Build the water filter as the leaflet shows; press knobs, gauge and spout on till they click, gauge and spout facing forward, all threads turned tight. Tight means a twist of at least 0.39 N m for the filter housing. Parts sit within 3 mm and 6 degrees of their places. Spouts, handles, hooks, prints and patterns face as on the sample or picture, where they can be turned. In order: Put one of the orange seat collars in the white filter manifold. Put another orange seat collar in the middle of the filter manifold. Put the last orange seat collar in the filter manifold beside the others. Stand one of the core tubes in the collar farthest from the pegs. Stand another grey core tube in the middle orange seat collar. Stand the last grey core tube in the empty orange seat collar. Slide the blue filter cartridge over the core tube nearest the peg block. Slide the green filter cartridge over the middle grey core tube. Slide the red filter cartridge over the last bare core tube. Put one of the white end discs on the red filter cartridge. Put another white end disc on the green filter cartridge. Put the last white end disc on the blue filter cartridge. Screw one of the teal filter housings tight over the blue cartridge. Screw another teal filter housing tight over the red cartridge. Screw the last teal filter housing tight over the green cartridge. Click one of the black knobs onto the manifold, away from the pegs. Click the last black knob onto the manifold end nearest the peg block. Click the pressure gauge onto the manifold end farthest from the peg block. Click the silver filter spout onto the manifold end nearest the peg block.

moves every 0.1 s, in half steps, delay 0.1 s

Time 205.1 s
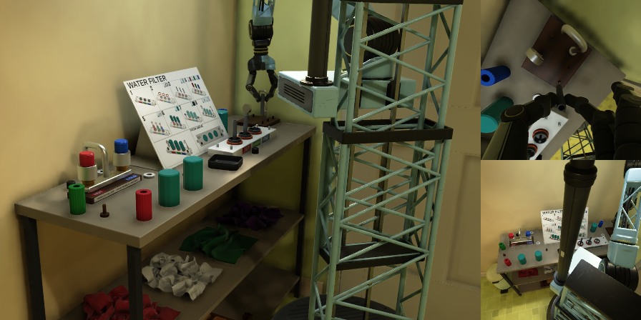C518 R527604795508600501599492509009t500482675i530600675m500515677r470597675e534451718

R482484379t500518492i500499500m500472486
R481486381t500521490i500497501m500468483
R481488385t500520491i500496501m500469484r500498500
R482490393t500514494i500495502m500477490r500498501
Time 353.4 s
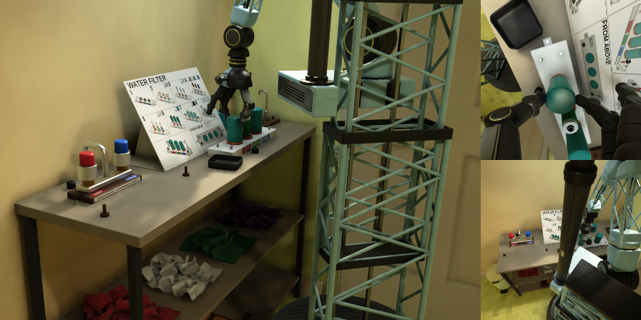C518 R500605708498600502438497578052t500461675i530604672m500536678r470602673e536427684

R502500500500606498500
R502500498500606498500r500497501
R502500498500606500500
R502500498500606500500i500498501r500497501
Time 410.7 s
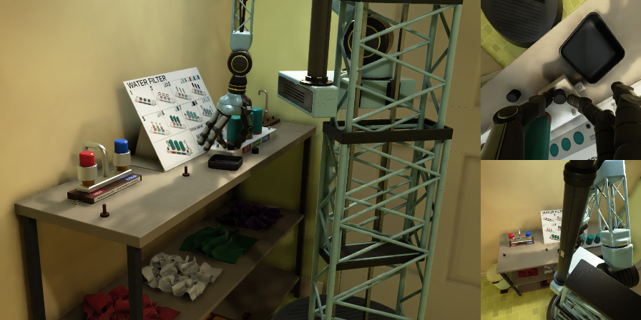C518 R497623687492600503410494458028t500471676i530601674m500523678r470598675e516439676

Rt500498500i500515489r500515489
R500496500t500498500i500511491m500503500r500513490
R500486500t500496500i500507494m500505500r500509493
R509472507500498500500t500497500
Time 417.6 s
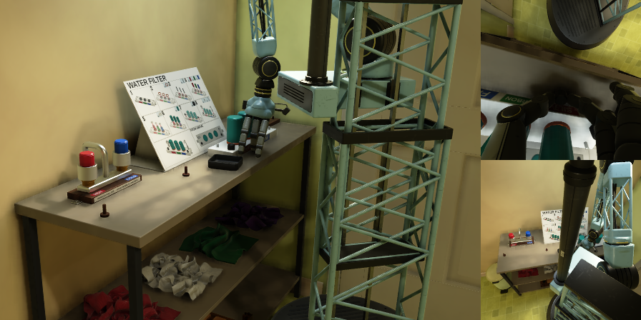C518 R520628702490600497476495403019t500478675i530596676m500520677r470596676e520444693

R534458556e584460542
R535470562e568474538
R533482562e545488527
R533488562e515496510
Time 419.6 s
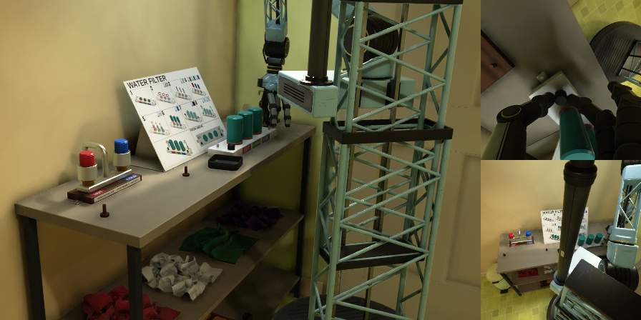C518 R534618760493599491542495410019t500478675i530594677m500520677r470595676e532447712

R500502500
R502506498
R504508498500500498500
R504510500
R502510500
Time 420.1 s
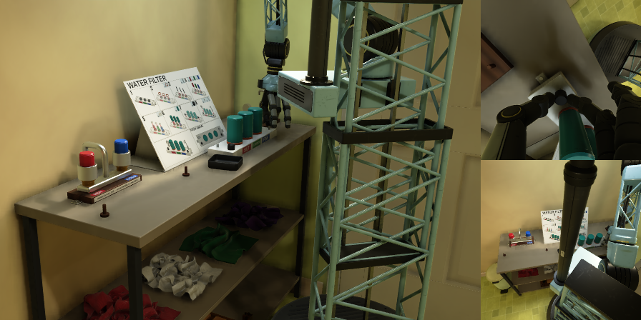C518 R534619760494599491542495410019t500478675i530594677m500520677r470595676e532447713

R502510500
R500508500
R500508500
R500510500
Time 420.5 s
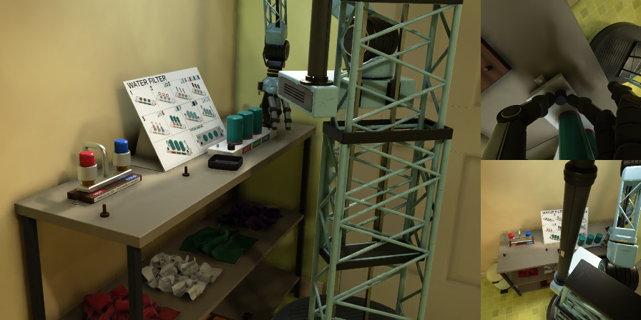C518 R534621760494599491542495410019t500478675i530594677m500520677r470595676e531449714

R500510500
R500510500
R500510500
R500510500
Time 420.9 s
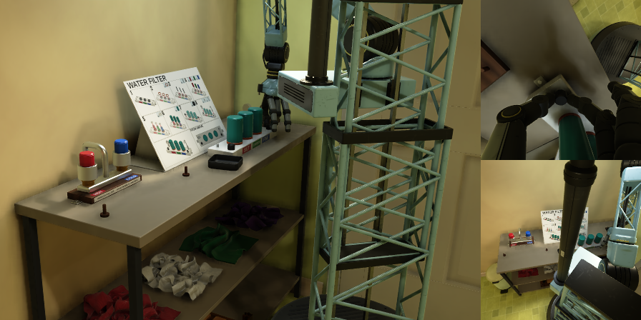C518 R534623760494599491542495410019t500478675i530594677m500521677r470595676e531450715

hold
hold
R500510498
R500512498t500516494i500503498m500474489r500502499
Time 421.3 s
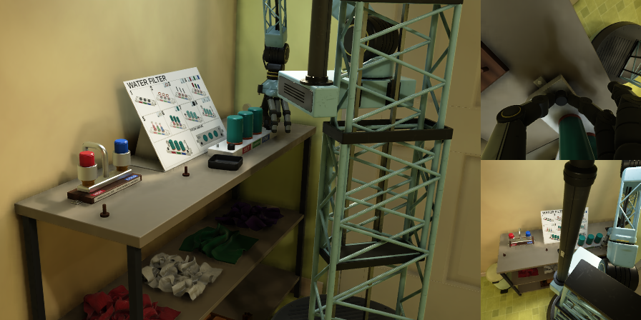C518 R534624760494599492542495410019t500479675i530594677m500521677r470595676e531451716

R500514500t500524489m500462480
R500516500t500525489i500502499m500461480r500501500
R500518498i500499500
R500520498r500499501
Ri500498501r500498501
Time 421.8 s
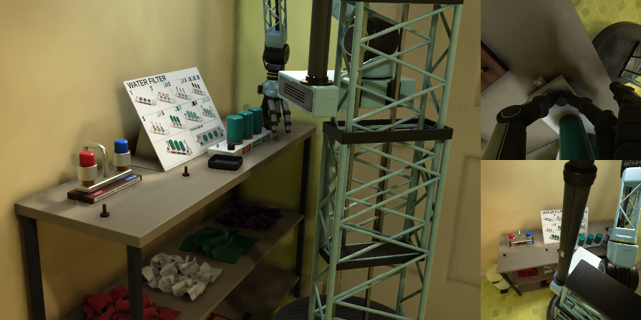C518 R534624760494599492542495410018t500480674i530596675m500521677r470597676e531451716

R500522498
hold
hold
R500514498496500500500t500512496m500478492
R500508498t500500501m500499500
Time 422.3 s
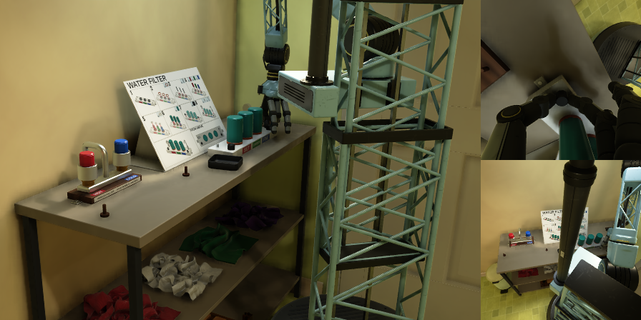C518 R534625760494600493543496410018t500480674i530595676m500521677r470595676e532451716

R500504498t500499500m500500501
R500502498m500501500
R500502498t500499500
hold
Rt500495500i500502499m500504500r500502499
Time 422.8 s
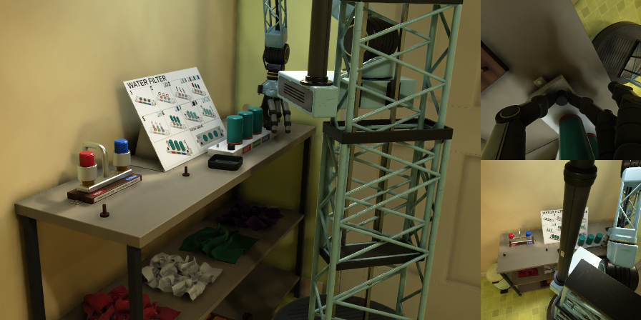C518 R534624760494599491543495410022t500478674i530594676m500524677r470595676e532451716

Rt500490501i500515492m500507500r500516491
Rt500487501i500517491r500520488
Rt500487502i500516490m500504501r500519488
R502498500t500488502i500514490r500514490
R502488500t500486502i500512491m500505501r500510492
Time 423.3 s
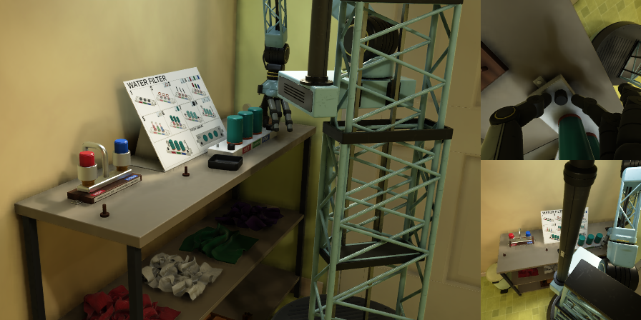C518 R534624760494599491543495410037t500469674i530610668m500530677r470613666e531450716

R497470510500498498500t500485501m500508500r500507494
R487448529503494492500t500492500i500506496m500510500
R474440551508488485500t500497500m500508500
R461450578512480479500t500501500i500502498
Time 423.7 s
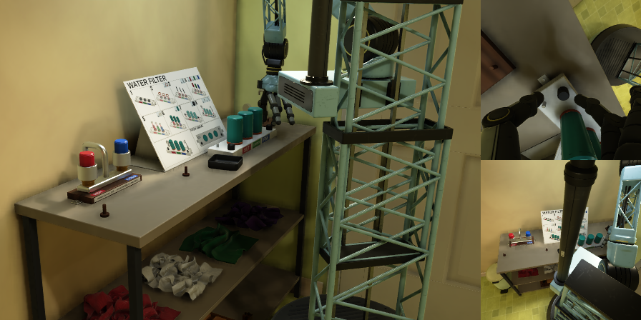C518 R534620761495600492543495410057t500456676i530622659m500536678r470623658e529448711

R453464593517474474500r500501499
R450472601522472470500
R451476597523472470500
R455478594525472473500e406582445
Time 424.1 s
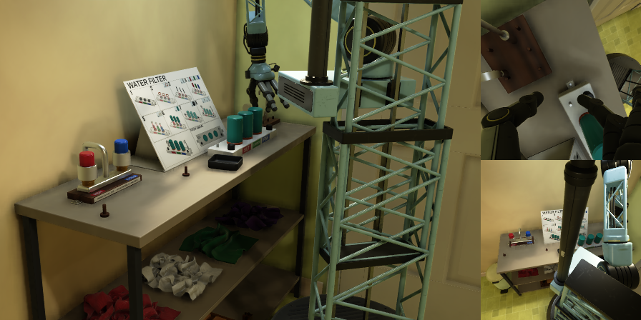C518 R525609781514599503558495419063t500455676i530624657m500542678r470624657e513455700

R459480592525474477500e400598438
R458484586524476481500e408606445
R461490578520480484500e428600462
R470502565515486488500e455578485
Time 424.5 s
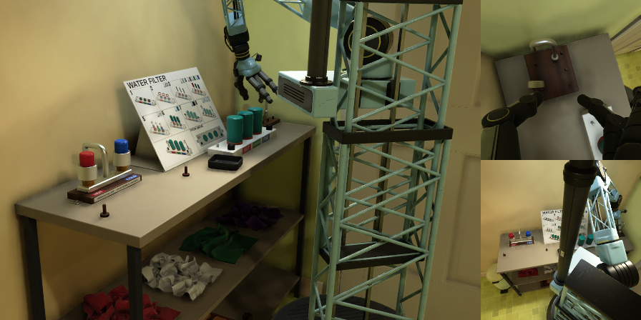C518 R517605801528593523572495430063t500455676i530624657m500542678r470625657e494474690

R478510550511490493500e478552501
R488516533e491532511
R496516518504498500500e495520507
R497512506e496510500
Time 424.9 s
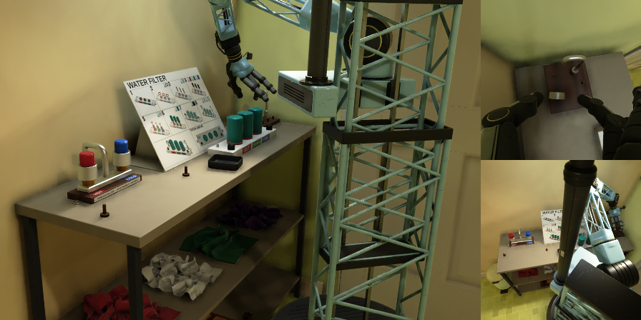C518 R512606812532590531576495436063t500455676i530624657m500542678r470625657e488486690

Re498502498
hold
R502500502
hold
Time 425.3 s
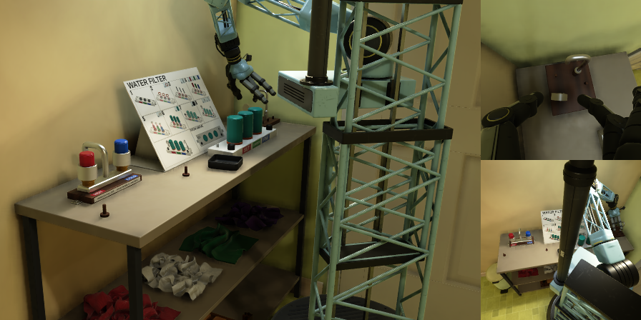C518 R512607813531589532577496436063t500455676i530624657m500542678r470625657e488487690

hold
R502508500500502500500t500503500m500497500
R502518500500504500500t500505500m500495500
R500526502500506500500t500505500m500495500
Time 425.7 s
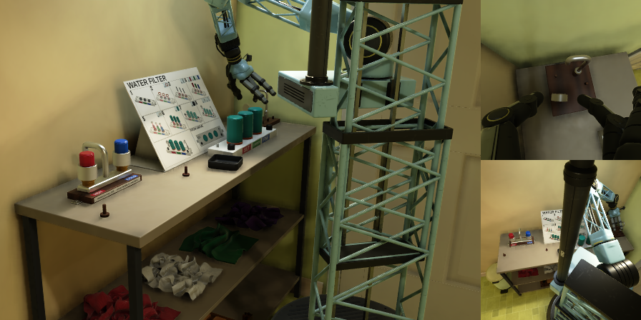C518 R512608813531589532576496435062t500456676i530624657m500541678r470625657e488488691

R500530502500506500500t500505500m500495500
R500532500t500505500m500494500
R500532500t500505500m500494500
R500526500t500506500m500494500
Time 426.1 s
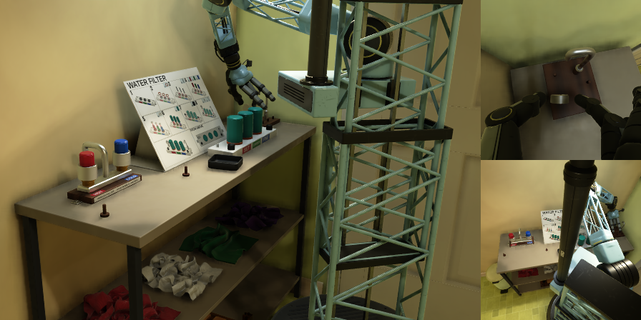C518 R512614814533589531574496432051t500461676i530624657m500535678r470625657e487493692

R500522500t500506500m500494500
Rt500506500m500494500
R502504500t500506500m500494500
Rt500501499m500498499
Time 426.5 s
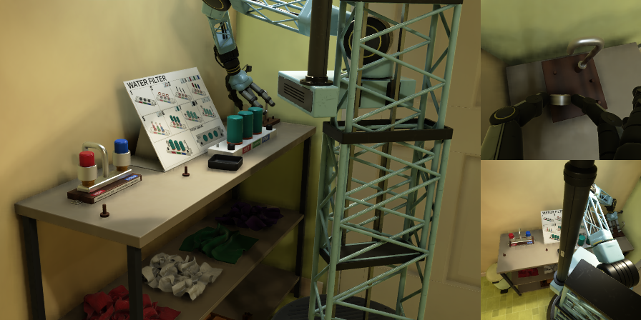C518 R512619814533589531574496433038t500467676i530624657m500528678r470625657e486496693

Rt500511497i500497503m500483494r500497503
Rt500521492i500494505m500468486r500494505
Rt500529488i500493506m500458479r500493506
Rt500528489i500492506m500459480r500492506
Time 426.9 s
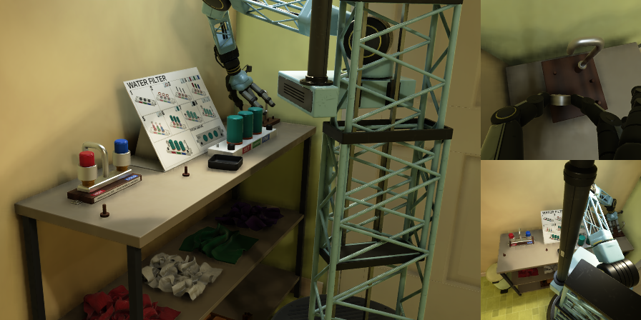C518 R512619814533589531574496433033t500469676i530622659m500526677r470622659e486496693

Ri500492506r500492506
Ri500492506r500492506
Ri500492505r500492505
R500496500i500492505r500492505
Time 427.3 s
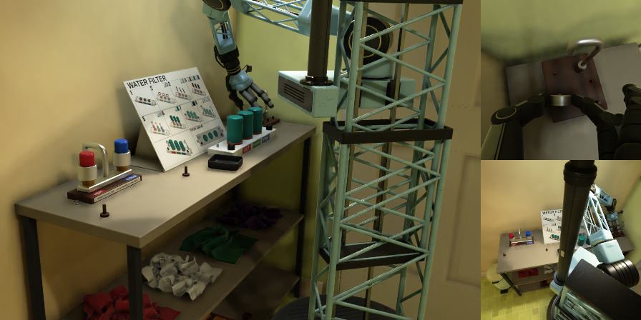C518 R512619814533589531574496433032t500471675i530613666m500526677r470613666e486496693

R500488500i500492505r500492505
R500474496i500492505r500492505
R497448475i500492504r500492504
R490428450i500493503r500493503e499440441
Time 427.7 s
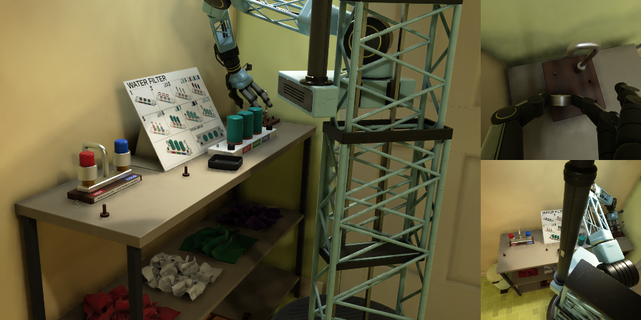C518 R512616813533589531574496433032t500471675i530603672m500526677r470603672e486494692

R481428417e495434417
R478440393i500497502r500497502e492440396
R476450378500506498500e489454384
R476452376500514498500
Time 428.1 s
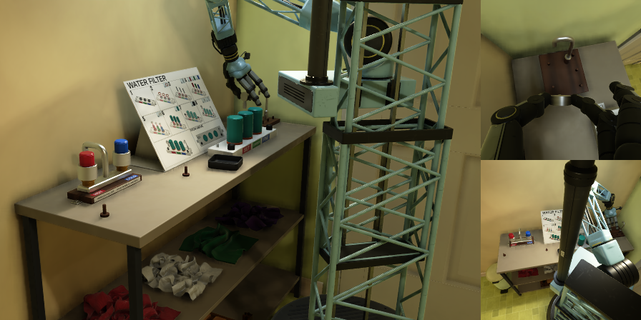C518 R508603798532589531574497433032t500471675i530596676m500526677r470596675e485481676

R476456378498522498500
R475456380498530498500
R475456382498538498500
R475456382498542498500
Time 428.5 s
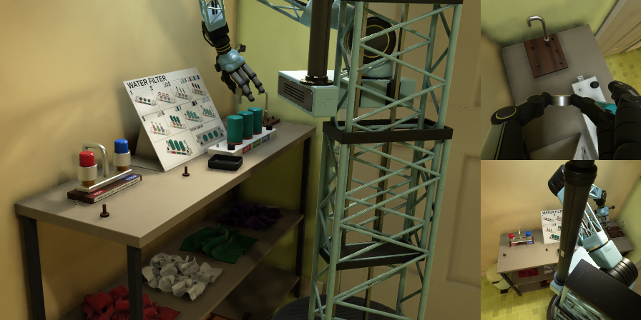C518 R504594775536589528566497425032t500471675i530595677m500526677r470595677e483476651

R475458384498544500500
R475460386498546500500
R475464386498548498500
R477470385498550498500
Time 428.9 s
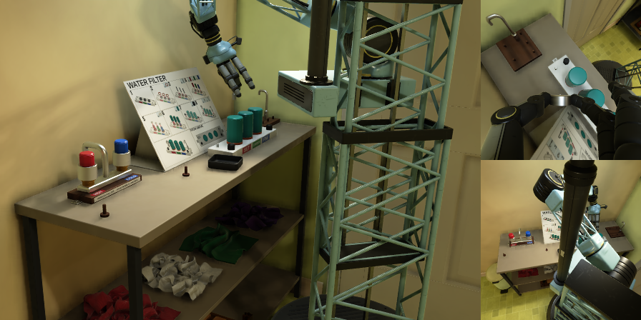C518 R497583747542589514537497407032t500471675i530595677m500526677r470595677e484476631

R475478382498550500500
R475488382496548500500
R475504382496548500500
R477522385498548498500
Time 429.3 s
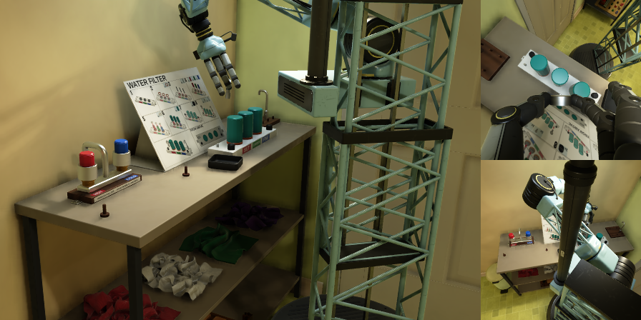C518 R492578722545589499503497400032t500471675i530595677m500526677r470595677e486476617

R480548395498544498500
R482572409498540500500
R487586436498534500500
R493592459498528500500
